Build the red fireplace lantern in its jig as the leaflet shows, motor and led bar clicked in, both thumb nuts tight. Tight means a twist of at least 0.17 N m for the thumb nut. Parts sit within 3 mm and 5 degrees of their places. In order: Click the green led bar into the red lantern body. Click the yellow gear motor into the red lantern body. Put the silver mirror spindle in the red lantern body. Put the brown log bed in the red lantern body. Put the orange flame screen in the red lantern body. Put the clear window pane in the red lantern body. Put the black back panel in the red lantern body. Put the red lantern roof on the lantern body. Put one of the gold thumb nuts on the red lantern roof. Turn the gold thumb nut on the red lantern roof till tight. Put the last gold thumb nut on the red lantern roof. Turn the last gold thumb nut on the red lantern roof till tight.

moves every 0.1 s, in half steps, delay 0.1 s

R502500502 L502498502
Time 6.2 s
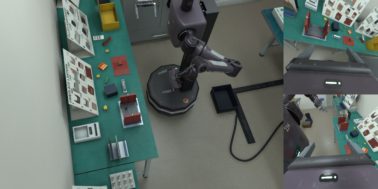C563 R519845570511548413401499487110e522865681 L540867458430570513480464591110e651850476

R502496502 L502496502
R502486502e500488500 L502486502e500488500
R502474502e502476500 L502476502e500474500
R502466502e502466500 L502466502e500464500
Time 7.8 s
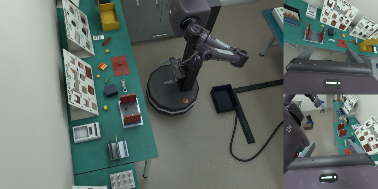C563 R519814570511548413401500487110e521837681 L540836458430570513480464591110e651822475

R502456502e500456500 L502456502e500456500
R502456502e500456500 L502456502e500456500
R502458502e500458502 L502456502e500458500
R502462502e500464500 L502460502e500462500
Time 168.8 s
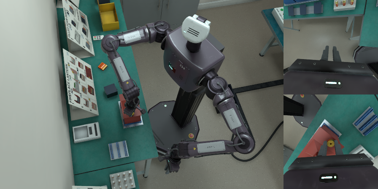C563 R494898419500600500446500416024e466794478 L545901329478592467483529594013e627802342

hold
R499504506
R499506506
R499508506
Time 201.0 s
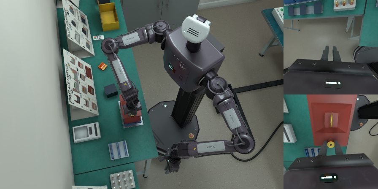C563 R494901419500600500597500523024e465805481 L545901329478592467483529594013e627802342

R500498500500588500500e501500496
R498498502500584500500e502494491
R498498502500572500500
R498498502500558500500
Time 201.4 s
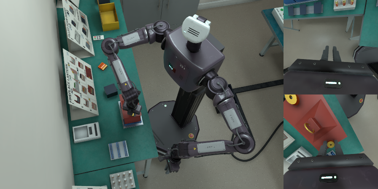C563 R495901419500600500591500459025e465804481 L545901329478592467483529594013e627802342

R499500504500538500500
R499500506500522502500
R499500504500512502500
hold
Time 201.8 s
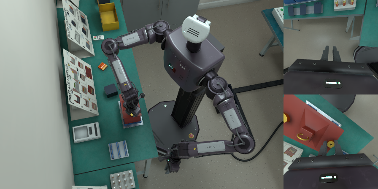C563 R495901419500600500574500433024e465806481 L545901329478592467483529594013e627802342

hold
R499500504500500500515
R499500504500500500511
hold
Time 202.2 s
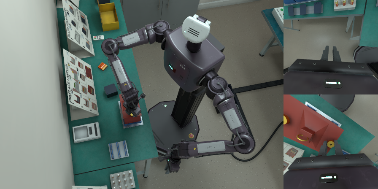C563 R495901419500600500573500432024e465807481 L545901329478592467483529594013e627802342

hold
hold
R503498504
hold
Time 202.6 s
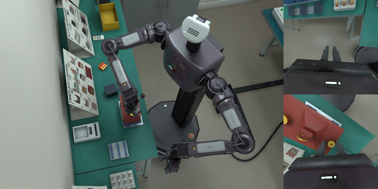C563 R494901419500600501573500432035e465807481 L545901329478592467483529594013e627802342

hold
hold
hold
R498482502496500503516
R491464504493500505500
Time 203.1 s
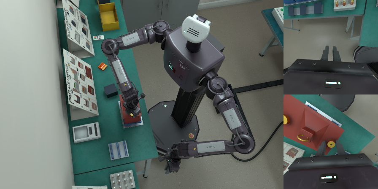C563 R494900419500600500573500432035e465807481 L545901329478592467483529594013e627802342

R464450513486500513500e485464541
R435442520479500520500
R421440525479500520500
R420442527481500518500
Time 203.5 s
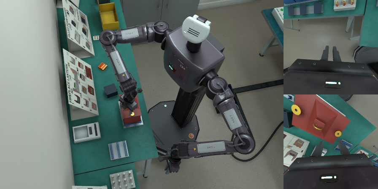C563 R484889421488599488573500432051e462800491 L545901329478592468483529594013e627802342

R421446525481500518500
R428450519481500518500
R448462514484500515500
R465474510490500510500
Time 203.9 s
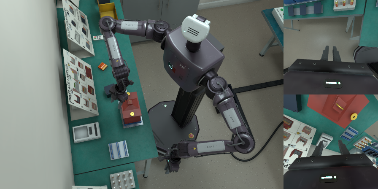C563 R467877426476594474573500432051e461795510 L545901329478592467483529594013e627802342

R483486507495500505500
hold
R500500502
hold
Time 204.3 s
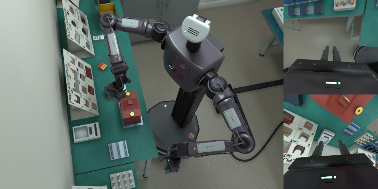C563 R464875427473592471573500432051e462794516 L545901329478592467483529594013e627802342

hold
hold
hold
hold
